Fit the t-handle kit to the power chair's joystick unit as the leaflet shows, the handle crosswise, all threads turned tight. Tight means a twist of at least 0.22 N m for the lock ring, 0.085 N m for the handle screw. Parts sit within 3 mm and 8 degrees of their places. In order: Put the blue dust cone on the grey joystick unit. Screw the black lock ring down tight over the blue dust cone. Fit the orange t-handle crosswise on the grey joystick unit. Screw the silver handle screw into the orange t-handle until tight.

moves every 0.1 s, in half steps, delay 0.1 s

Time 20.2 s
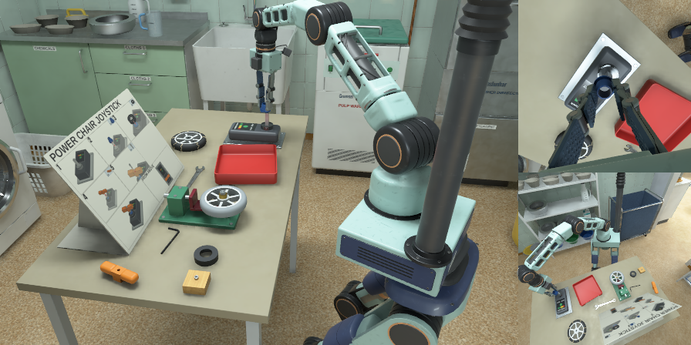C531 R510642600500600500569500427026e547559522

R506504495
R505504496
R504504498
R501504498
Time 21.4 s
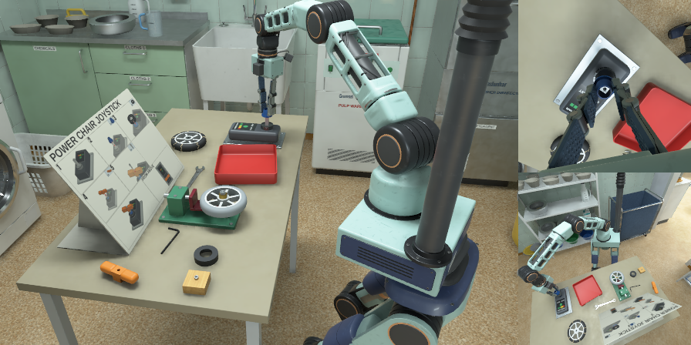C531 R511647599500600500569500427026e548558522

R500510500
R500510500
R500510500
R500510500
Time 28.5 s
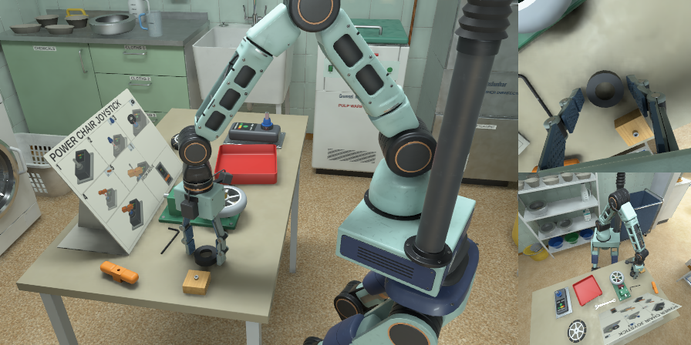C531 R473672446500600500590500457071e529536457

hold
hold
hold
hold
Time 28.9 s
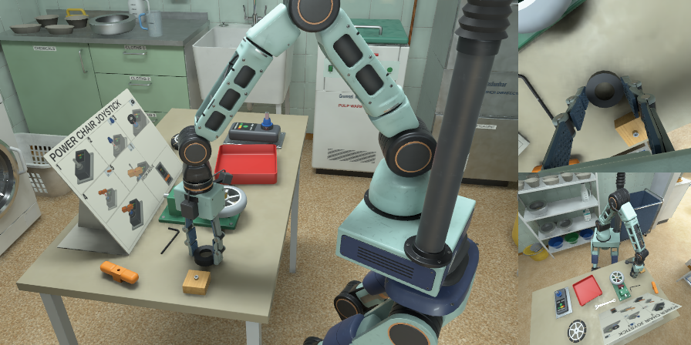C531 R473672446500600500590500457056e529536457

hold
R500476500
R500450500
R500424500
R501408503
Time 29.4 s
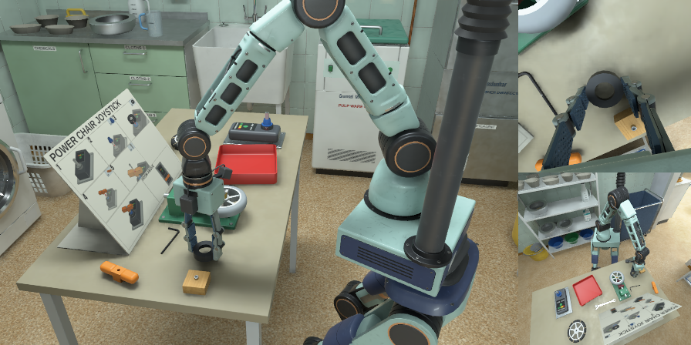C531 R473665446500600500590500457056e536532457

R504398515
R508404530500498500500
R514428561500496500500
R520458587501494498500
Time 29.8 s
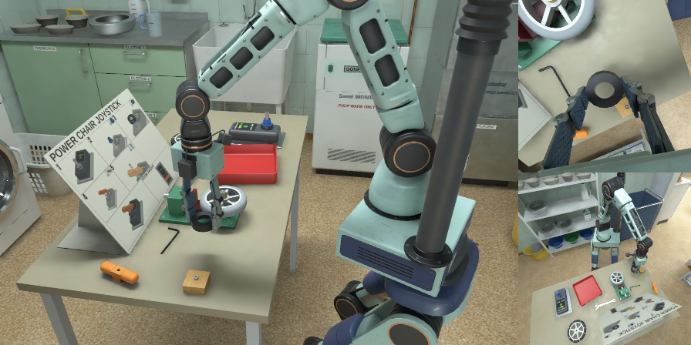C531 R474644451499600500591501458056e549525459

R522482602501492498500
R523494608501492498500
R523500608500494500500
R526502607502494501500
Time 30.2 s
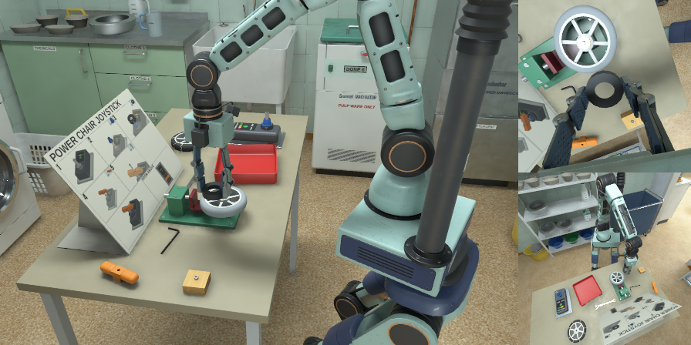C531 R479640473500600499593500463056e554523465

R524500606502494501500
R522500605503492499500
R524500606501492498500
R524500606500494500500
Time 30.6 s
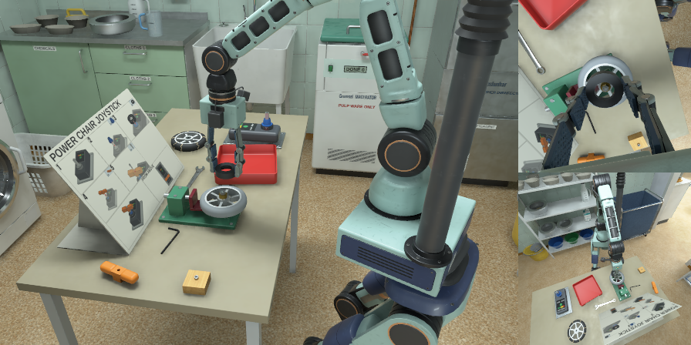C531 R485640496500600500595500468056e555524471

R524500606502494501500
R526500607503492499500
R526500607503492499500
R523500608502494501500
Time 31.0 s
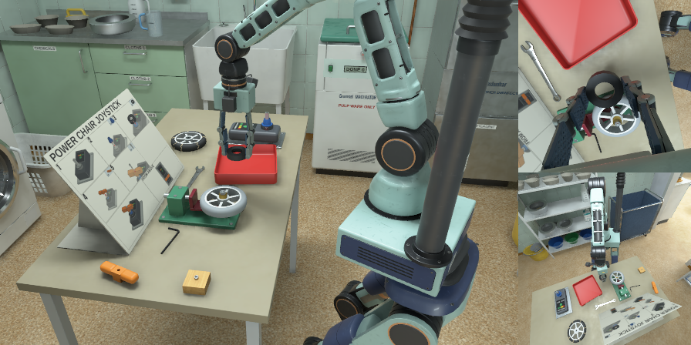C531 R491640519500600500596500473056e554526479

R523500608502494501500e487518540
R524500606500494500500
R525500605500494500500
R524500606502494501500
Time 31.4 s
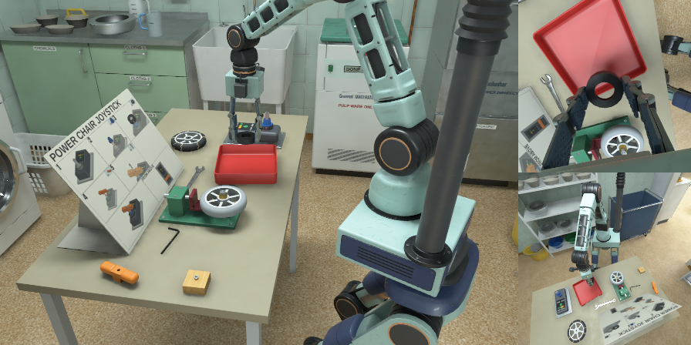C531 R497640542500600499598500478056e552531489

R524500606502492501500
R524500606503492499500
R526500607503494499500
R526500607502494501500
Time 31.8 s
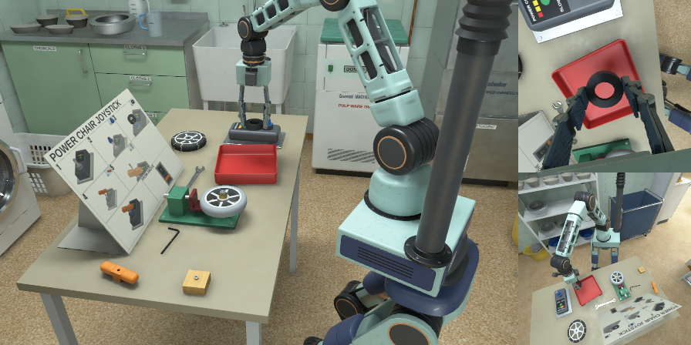C531 R502640566501600500599499484056e551538502

R524500606502494501500
R524502606502494501500
R525508602502492501500
R523518591502494501500
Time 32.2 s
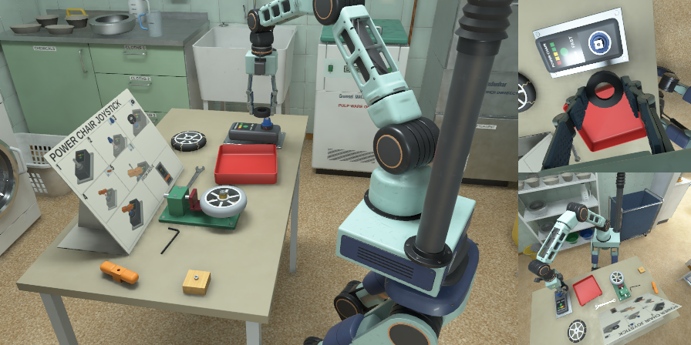C531 R508640589500600499599500489056e551551517

R514534558
R503550524
R498550503
R498544499
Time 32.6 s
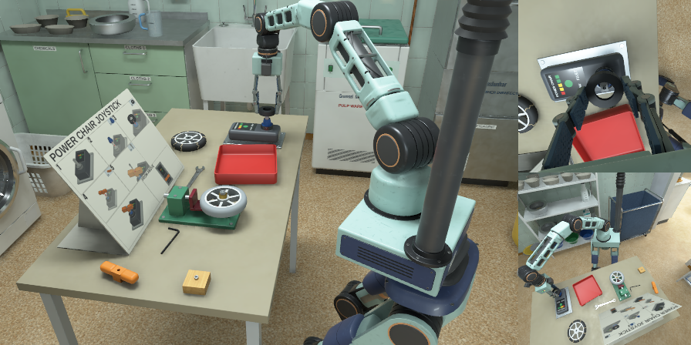C531 R511649599500600499600500491056e550559523

R500526500
hold
hold
hold
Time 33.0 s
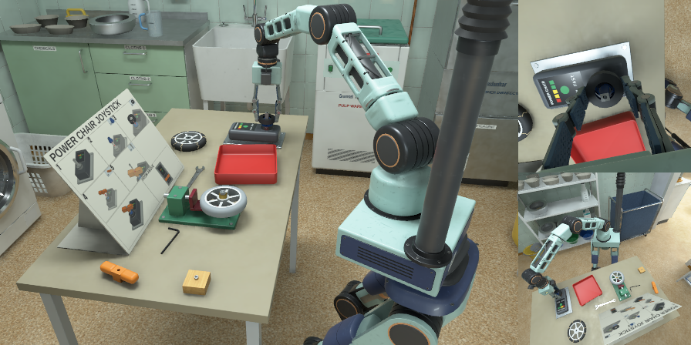C531 R511653599500600500600500491056e550560524

R498500499
R498502499500498500500
R500506500
R501508498
R500510500
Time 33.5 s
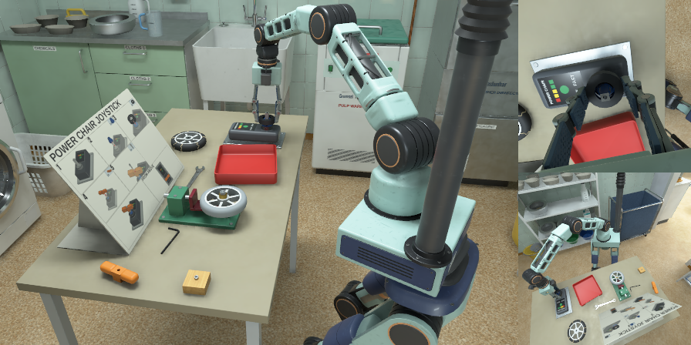C531 R511654599500600500600500491056e550560524

R500508500
R500508500
R500506500
R500504500
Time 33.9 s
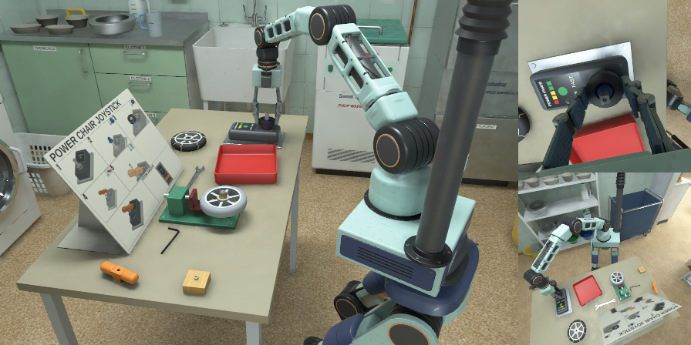C531 R511656599500600500600500491056e550561524

R500502500
R500504500
hold
R500506500
R500508500
hold
R500500500
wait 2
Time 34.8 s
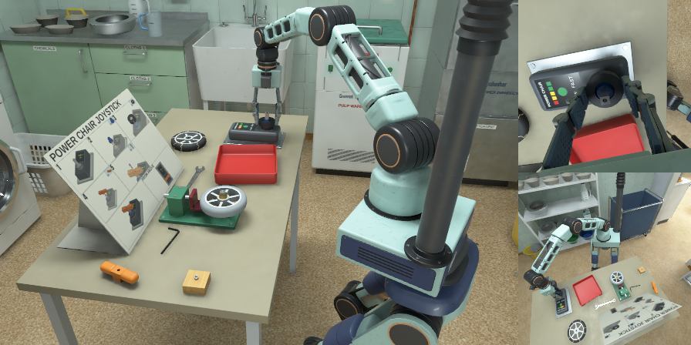C531 R511656599500600500600500491056e550561524

hold
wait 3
R501502498
R501504498
hold
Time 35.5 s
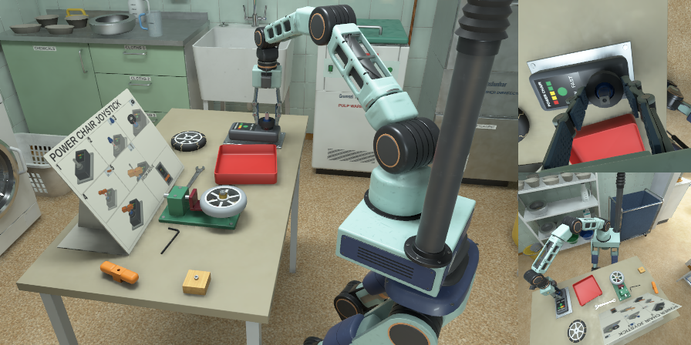C531 R511656599500600500600500492056e550560524

R500504500
R499504502
R499504502
R499506502
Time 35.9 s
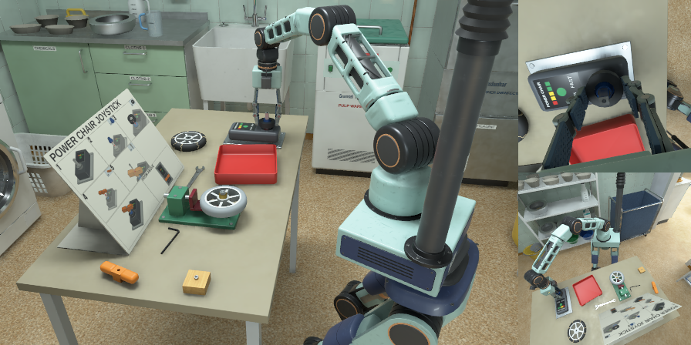C531 R511657599500600500600500491056e550561524

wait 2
R500508500500546500500
R500508500500590500500
R500508500498606499500
R500508500497610501500
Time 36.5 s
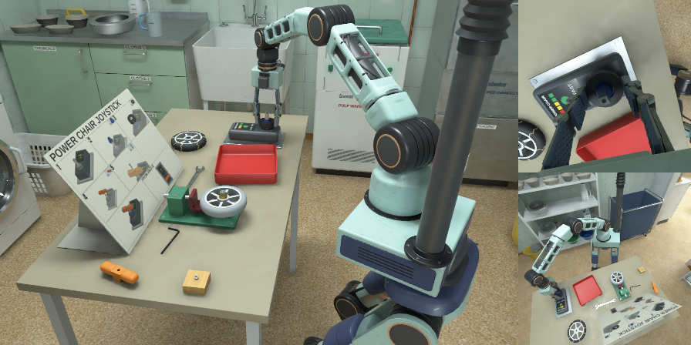C531 R511657599500600500587500451056e547561523

R500508500498610499500
R501508498497608498500
R501508498497608498500
R501508498496608499500
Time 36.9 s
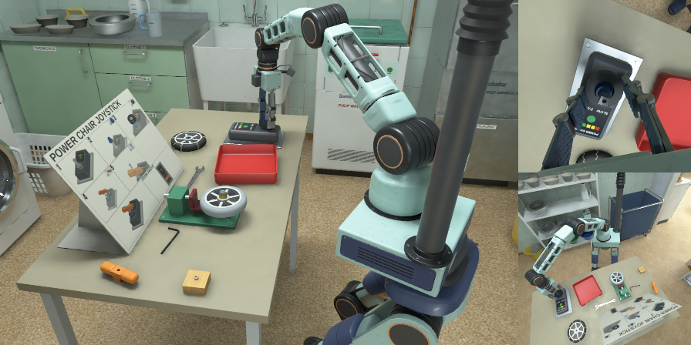C531 R511657599500600501524501403056e543561521

R502508497496608499500
R502508497496608499500e474510489
R502508497496610499500
R502508494496608499500
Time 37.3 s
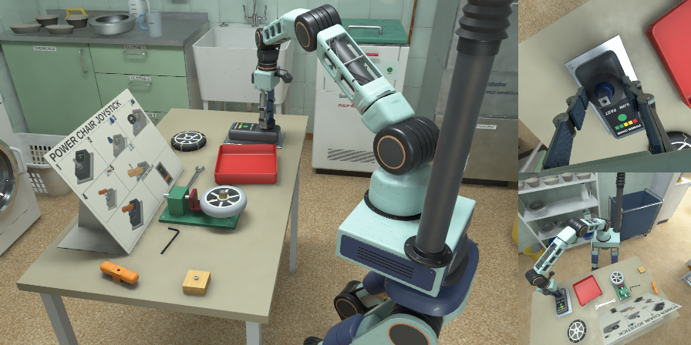C531 R511657599500600501446501416055e538562518

R502508494496608499500
R502508494494608501500
R502508494494610501500
R500508493494610501500
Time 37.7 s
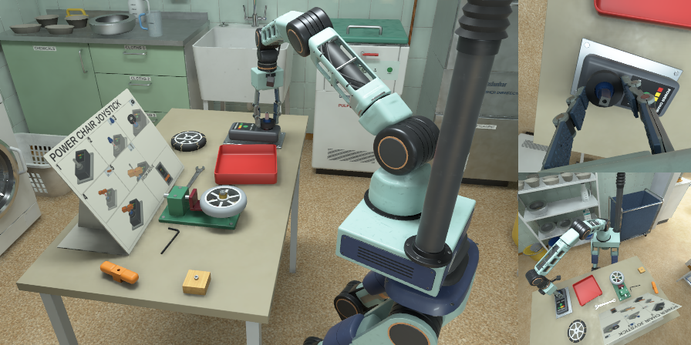C531 R511656599500600501402501481055e534564517

R500508493494608501490
R500508493497608501500
R500510493497608501500e478514490
R499510494496610499500e478520490
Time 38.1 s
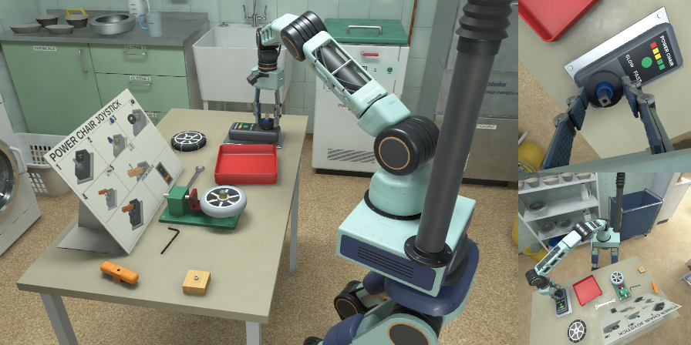C531 R511656599500600501418500558055e531566515

R499510494496610499500e480518494
R497510493496608499500e483516493
R497510493496608499500e483518496
R498510496494608501500e485520497
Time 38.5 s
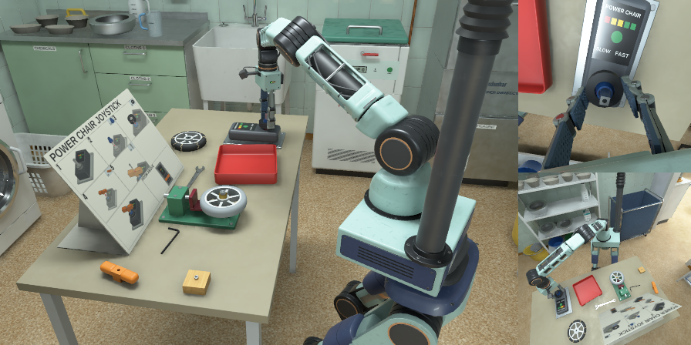C531 R511656599500600502485498599055e527569513

R498510496494610501500
R498510496494600501500
R498510496494564501500
hold
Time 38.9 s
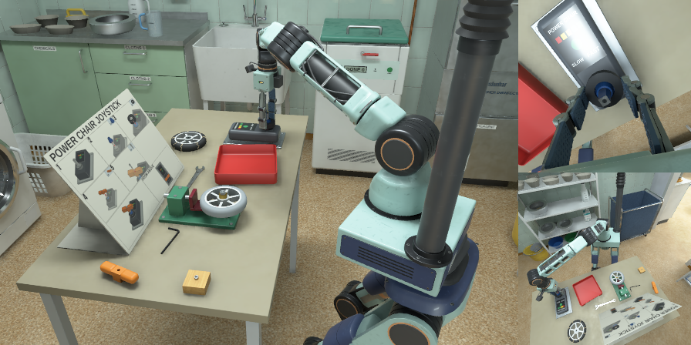C531 R511656599501600502557498582055e524571512

hold
hold
R499502502500500500500
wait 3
R500500500
hold
hold
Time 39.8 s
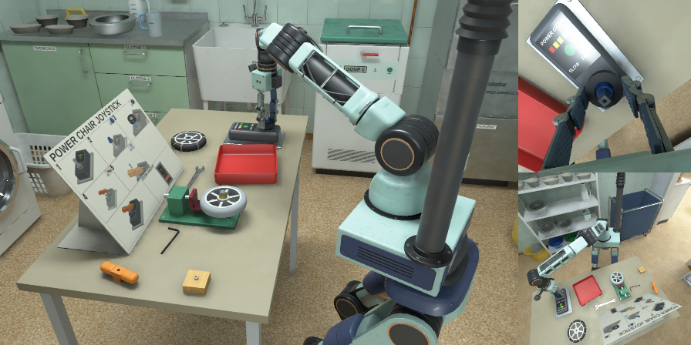C531 R511656599501600502560498580055e524571512

hold
R500500500500500500513
hold
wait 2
R500502500497490501500
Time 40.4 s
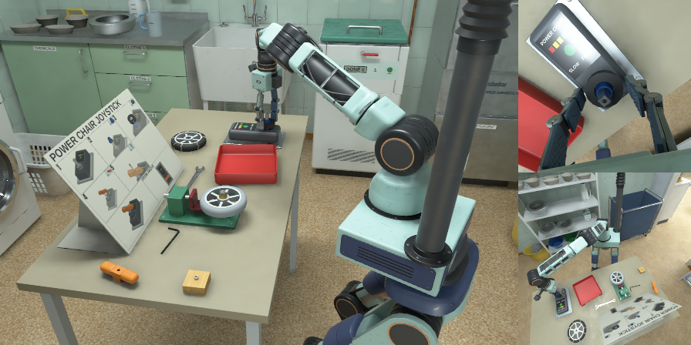C531 R511656599501600502560498580068e524571512

R498504499496452502500
R498508499498414503500
R500504500501396503500
R501502498502392501500
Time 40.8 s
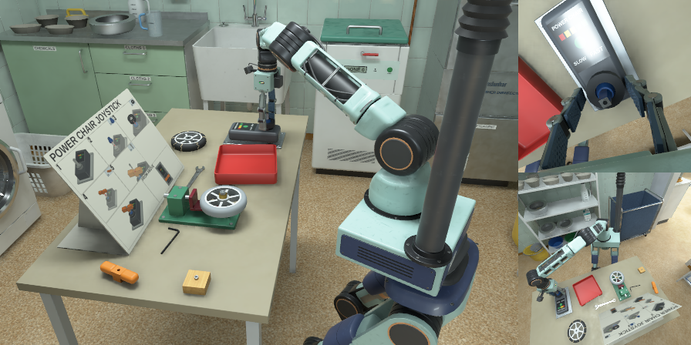C531 R511657599500600500520500598068e527570514

R500500500502392501500
R498498499502394501500
R499498502502394501500e509494504
R500498500502392501500
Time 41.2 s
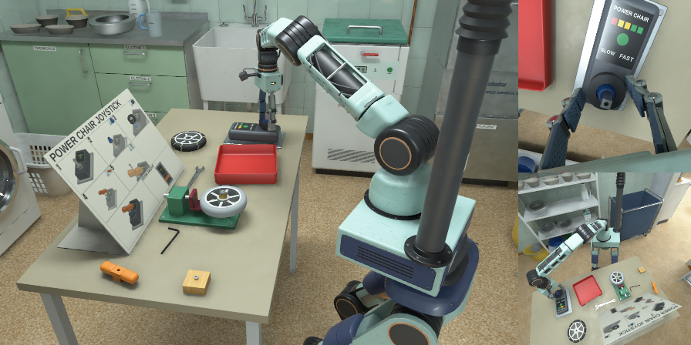C531 R511657599500600500442500582068e530567515

R500500500502392501500
R502500501502394501500
R500500500502394501500
R500500500502392501500
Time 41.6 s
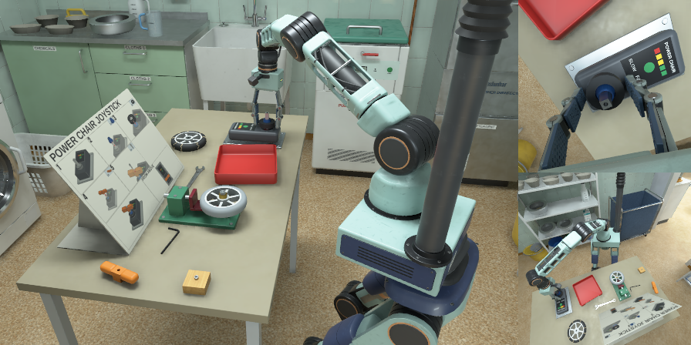C531 R511658599500600500401500514068e534565517

R500500500502394501500
R500500500502394501500
R500498500502394501500
R500498500503392499500
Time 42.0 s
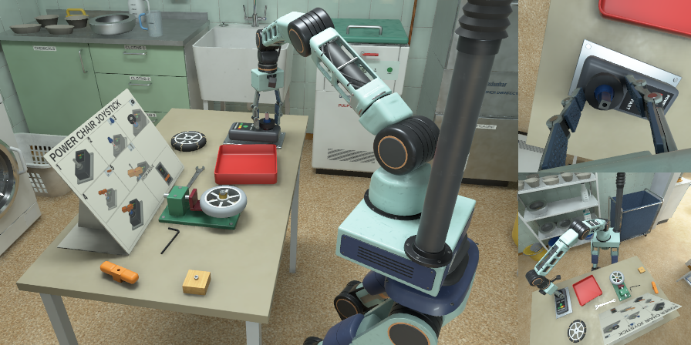C531 R511658599500600500421500439068e538563519

R500500500503392499500
R498500499502392501500
R500498500502394501500e514496507
R500498500502394501500
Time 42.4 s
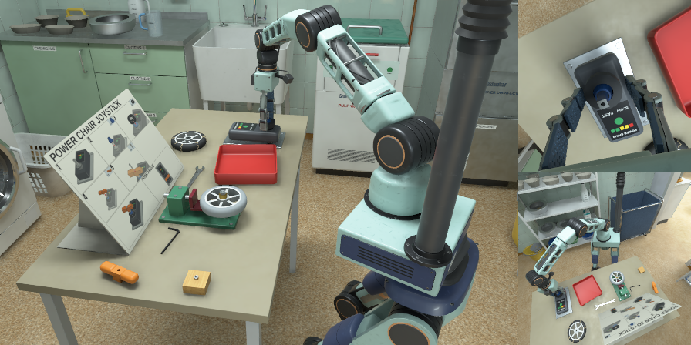C531 R511658599500600500491500400068e542561521

R500500500502394501500
R502500501502394501500
R500500500502394501500
R500500500503394499500
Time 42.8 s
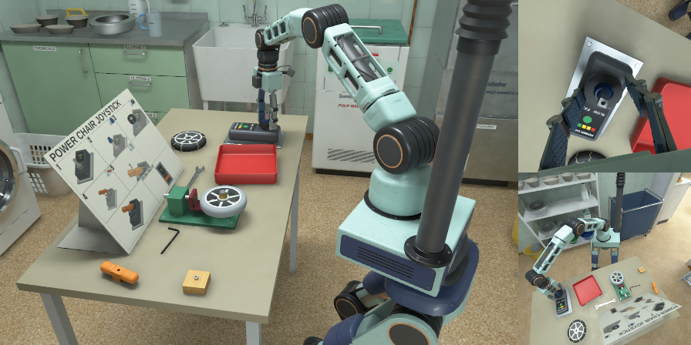C531 R511657599500600500566500425068e547560523

R500500500503394499500
R500500500500404500500
R500498500500442500500
R500500500
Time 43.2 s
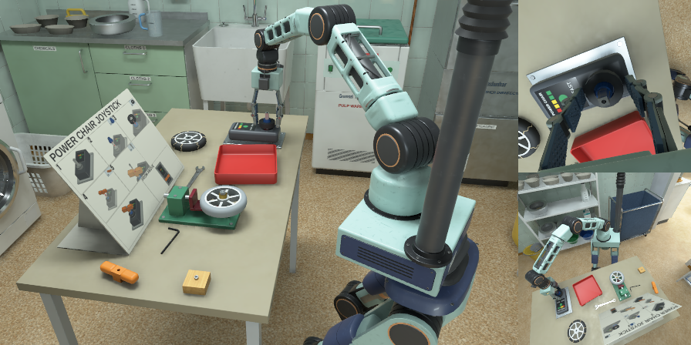C531 R511657599500600500599500488068e550561525

hold
R502500501500502500479
R500500500
hold
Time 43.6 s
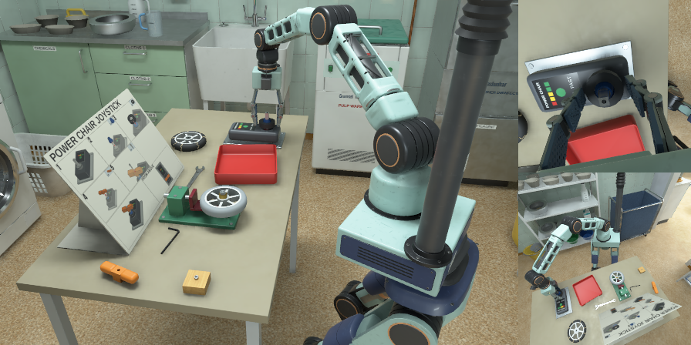C531 R511657599500600500600500491064e550560525

hold
hold
hold
R500500500500510500500
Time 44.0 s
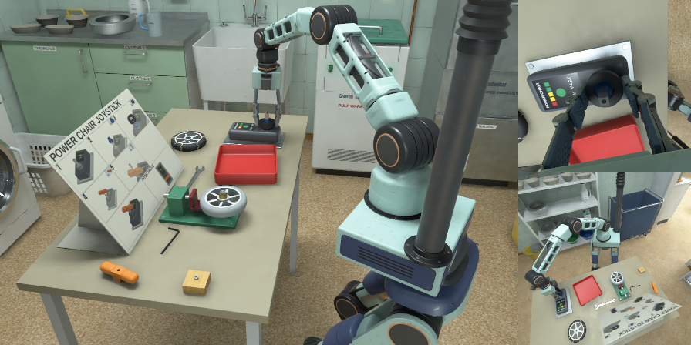C531 R511657599500600500600500491056e550560525

R500502500500548500500
R500502500498588499500
R500502500497604501500e476502489
R500502500497606501500
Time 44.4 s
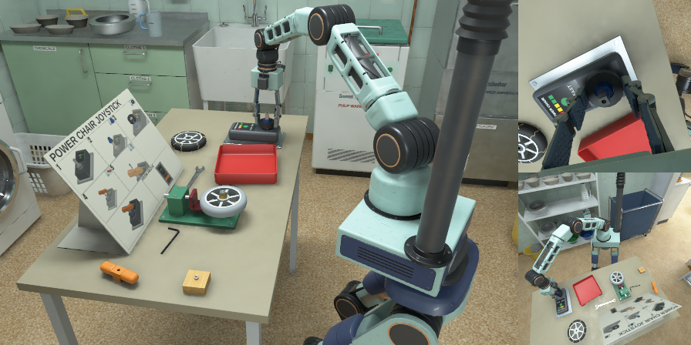C531 R511657599500600500586500448056e547560523

R501502498498606499500
R501502498497608498500
R501502498497608498500
R501502498497606498500
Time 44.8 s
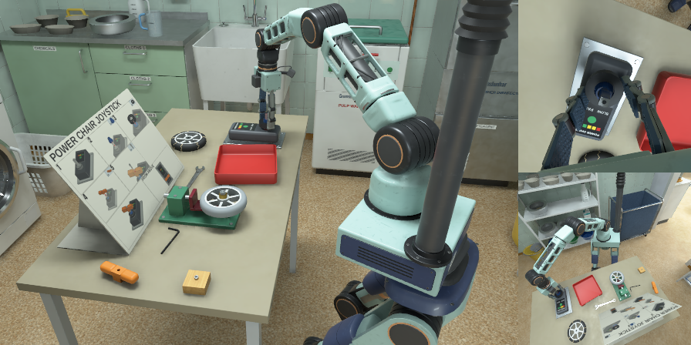C531 R511657599499600501522501402056e543560520

R502502497496608499500
R502502497496608499500
R502502497493606500500
R502502497493606500500
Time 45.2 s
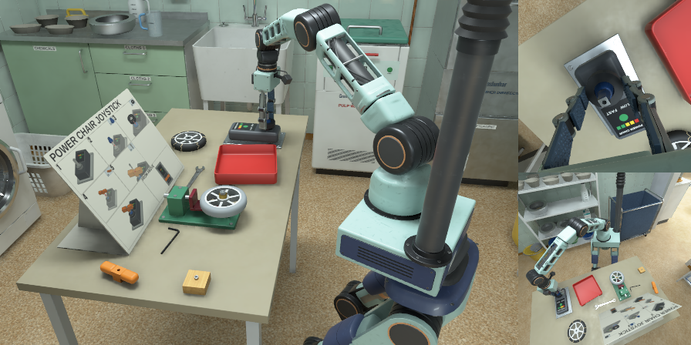C531 R511657599500600502444502417056e539562519

R501502496494606501500e477514494
R502502494494606501500
R502502494496608502500
R502502494496606502500
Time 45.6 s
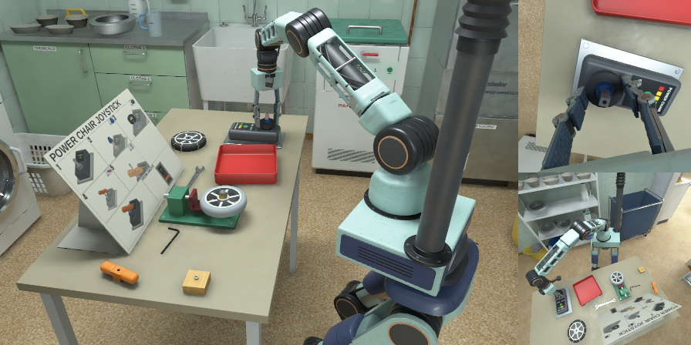C531 R511657599501600501401501484056e534564517

R499502494496606502500
R499502494496606502500
R499502494497608501500
R499502494497608501500
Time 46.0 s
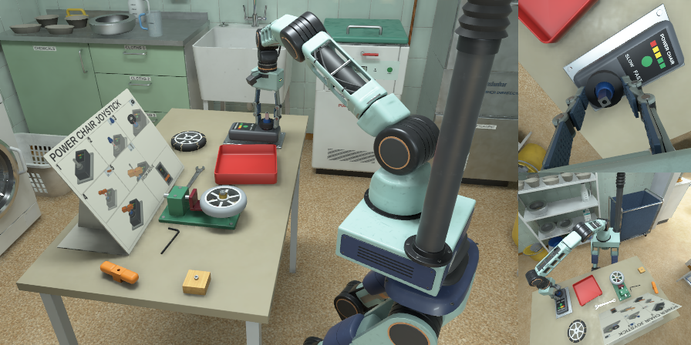C531 R511657599500600501420500560056e531566516

R498502496497606501500e480516491
R498502496497606501500
R498502496496606499500
R498502496496606499500
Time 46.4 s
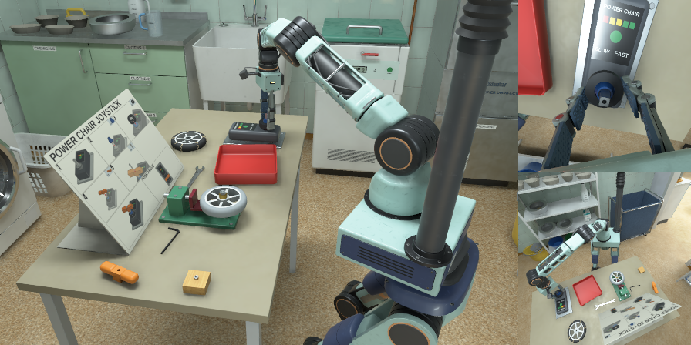C531 R511657599500600501489499599056e527569514

R497500498496606499500
R498500499496596499500
R498500499496558499500
hold
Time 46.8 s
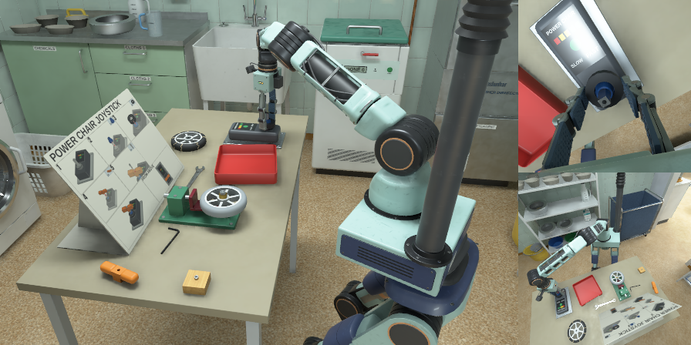C531 R511657599501600502558498582056e524571513

R498500499496502502500
hold
R498500499498500503500
hold
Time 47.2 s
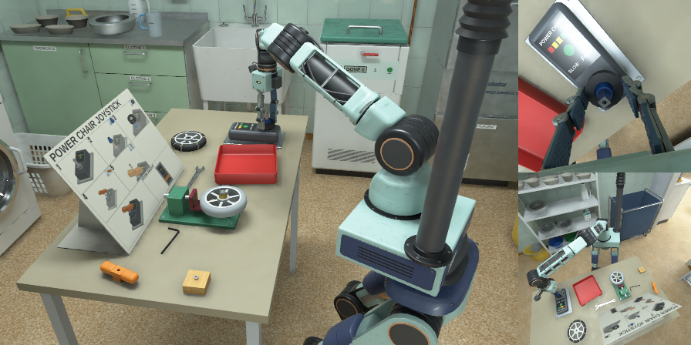C531 R511657599501600501560498580056e524571513

hold
R498500499496500502512
hold
hold
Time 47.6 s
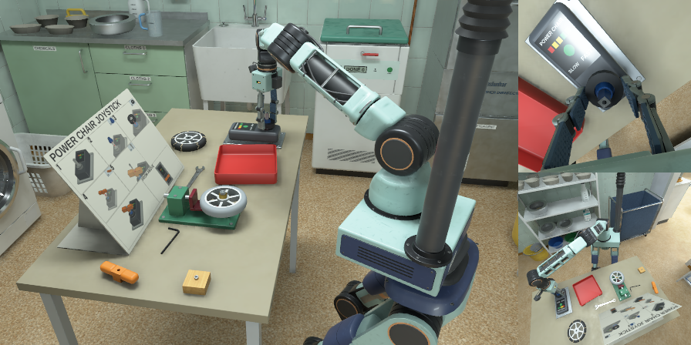C531 R511657599501600500560500580063e525571513

hold
R502500501500490500500
R500500500502450501500
R500500500502412501500e506492502
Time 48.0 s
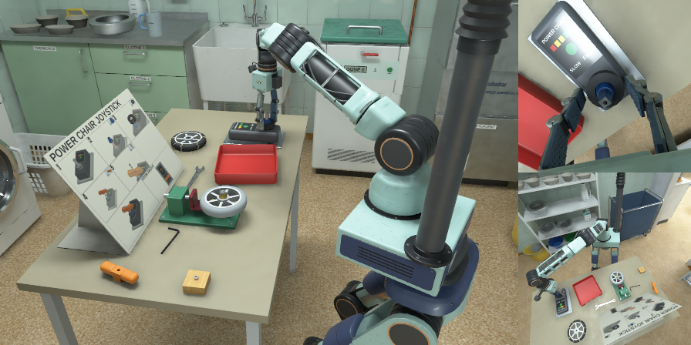C531 R511657599500600500547500589068e526571514

R502500501502396501500
R500502500502394501500
R502500501502394501500
R500498500502392501500
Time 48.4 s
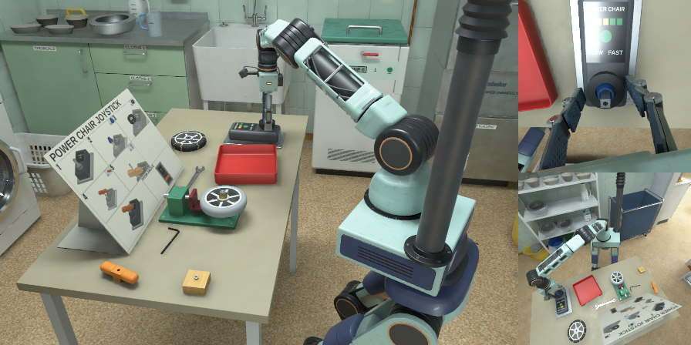C531 R511657599500600500469500595068e528568515

R500500500502394501500
R500500500502394501500
R500500500502392501500e511494505
R500500500502394501500
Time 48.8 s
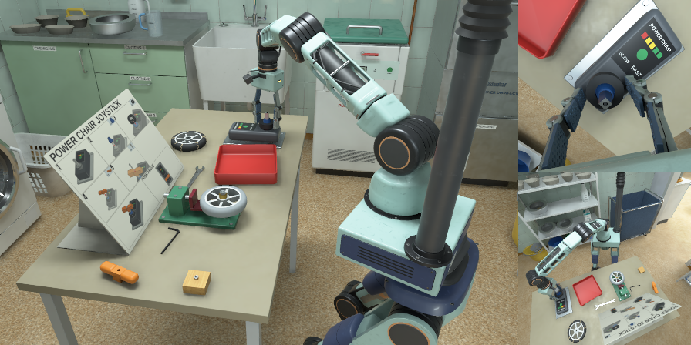C531 R511657599500600500410500543068e532566516

R501500498503394499500
R500498500503392499500
R498500499502392501500
R500500500502392501500
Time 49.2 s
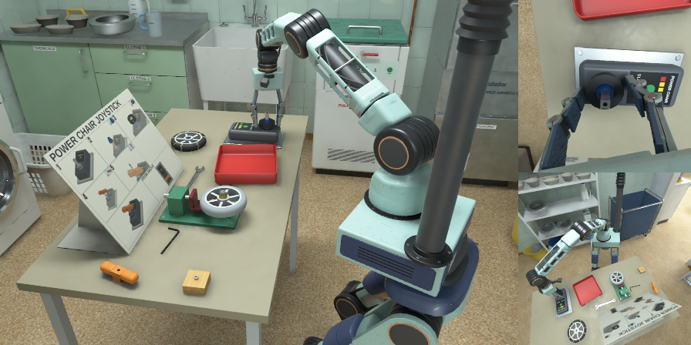C531 R511657599500600500407500465068e536563518

R502500501502394501500
R500500500502394501500
R498500499500392500500
R500500500503392499500
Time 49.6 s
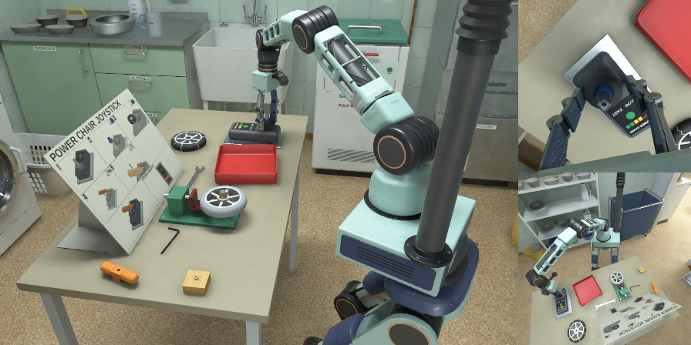C531 R511658599500600500461500408068e540562520

R500500500502394501500
R500500500502392501500
R502500501502394501500e514498507
R500500500502394501500
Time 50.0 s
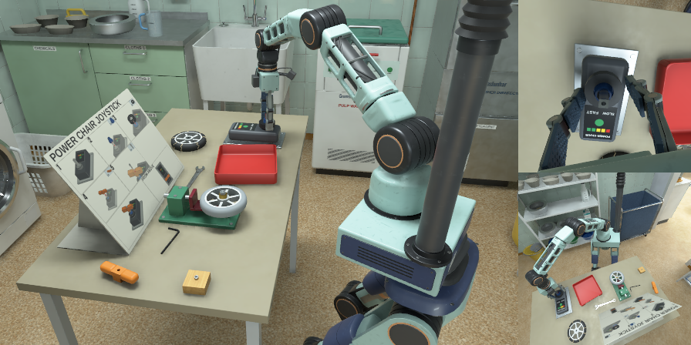C531 R511658599500600500540500408068e544561522

R498500499503392499500
R500500500503394499500
R500500500502394501500
R502500501502404501500
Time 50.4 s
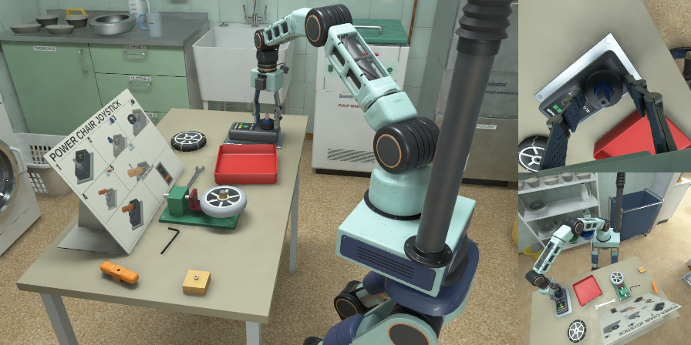C531 R511658599500600500594500466068e549561524

R500500500500442500500
hold
R500500500500498500500
R500500500500500500479
